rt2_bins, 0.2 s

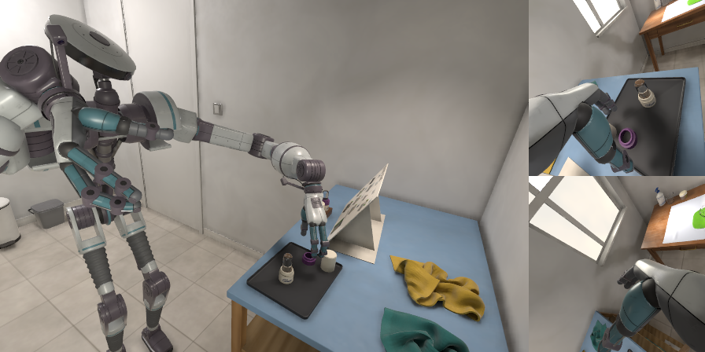R 724 -156 496, 63 70 -34, 55 -71 -43, 119, tips 21 -14 152, 30 130 154, 6 130 155. L 731 377 88, 0 0 -100, -82 58 0, 105, tips 21 4 154, 29 -120 155, 6 -124 154. Camera 1123 -333 640, -61 70 -37, 74 67 5

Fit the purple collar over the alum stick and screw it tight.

0 128 128 128 128 128 128 0 128 128 128 128 128 128 128 128 128 129 128 121 128 128 128 69 128 122 128 128 133 128 128 134 128
